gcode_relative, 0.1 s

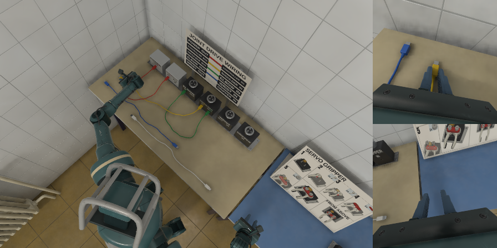R 483 -300 930, 68 18 -71, 25 -97 0, 30. L 318 779 818, -22 71 -67, 96 28 -1, 15. Base. Camera 171 -124 2262, 21 29 -93, 85 -53 3

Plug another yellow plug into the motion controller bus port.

T2 G91 G1 X5.8 Y-12.0 Z13.7 A0.0 B0.0 C-1.8 S0.0
